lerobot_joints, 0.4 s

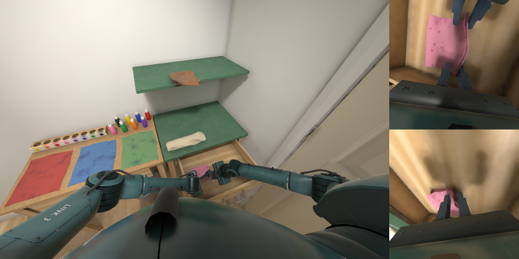R joints 28 40 -71 81 44 -35 -56, 427 -177 718, 32 30 -90, -91 -16 -38, 18. L joints 50 -1 -113 64 27 -48 20, 406 -77 718, 39 -17 -90, -92 -16 -37, 19. Torso joints 508. Base. Head -10 45. Camera 109 -14 1438, 70 -12 -71, -17 -98 0
{"right_j1.pos": 27.6, "right_j2.pos": 39.6, "right_j3.pos": -71.4, "right_j4.pos": 81.2, "right_j5.pos": 43.6, "right_j6.pos": -34.9, "right_j7.pos": -56.1, "right_grip.pos": 17, "left_j1.pos": 49.5, "left_j2.pos": -1.4, "left_j3.pos": -112.8, "left_j4.pos": 64.1, "left_j5.pos": 26.9, "left_j6.pos": -48.3, "left_j7.pos": 19.8, "left_grip.pos": 17, "t1.pos": 507.7, "forward.pos": 0.0, "left.pos": 0.0, "turn_left.pos": 0.0, "pan.pos": -10.0, "tilt.pos": 45.1}

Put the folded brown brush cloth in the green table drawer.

{"right_j1.pos": 27.3, "right_j2.pos": 40.5, "right_j3.pos": -71.1, "right_j4.pos": 83.0, "right_j5.pos": 42.8, "right_j6.pos": -35.6, "right_j7.pos": -55.1, "right_grip.pos": 19, "left_j1.pos": 49.6, "left_j2.pos": -1.0, "left_j3.pos": -112.8, "left_j4.pos": 65.7, "left_j5.pos": 25.8, "left_j6.pos": -49.3, "left_j7.pos": 20.8, "left_grip.pos": 20, "t1.pos": 507.7, "forward.pos": -0.2, "left.pos": 0.0, "turn_left.pos": 0.0, "pan.pos": -10.1, "tilt.pos": 45.0}
